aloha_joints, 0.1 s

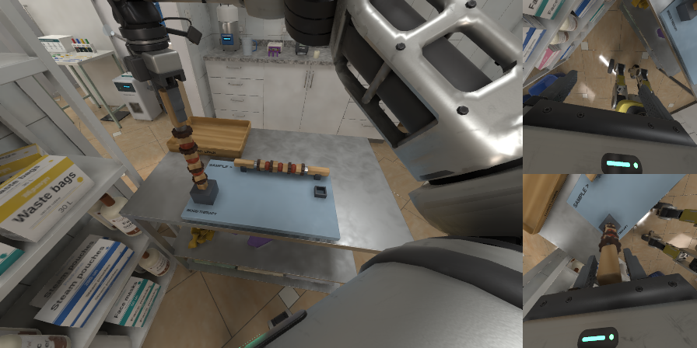R joints 117 1 -115 51 -54 90 112, 540 -23 353, 0 0 -100, -93 -36 0, 48. L joints -6 124 35 120 133 -93 44, 299 271 421, 0 0 -100, 0 -100 0, 110. Torso joints 452. Head -26 47. Camera 112 -35 545, 62 -30 -73, -44 -90 0
[-0.099, 2.170, 0.615, 2.101, 2.325, -1.627, 0.775, 1.00, 2.034, 0.020, -2.007, 0.884, -0.950, 1.568, 1.956, 0.44, 0.452, -0.456, 0.812]

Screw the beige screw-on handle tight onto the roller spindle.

[-0.099, 2.170, 0.615, 2.101, 2.324, -1.627, 0.775, 1.00, 2.034, 0.020, -2.007, 0.884, -0.950, 1.568, 1.956, 0.48, 0.452, -0.455, 0.812]
